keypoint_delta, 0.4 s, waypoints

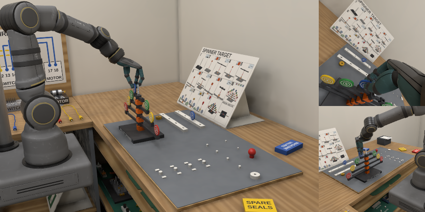R -104 298 1262, 6 100 -1, 99 -6 15, 0, tips 13 31 105, 21 42 106, 6 46 105. Base. Camera 487, -1 29 96, 100 4 0

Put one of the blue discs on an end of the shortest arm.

R500500499492500500506499502t500495500i500506501m500506501 B500500500
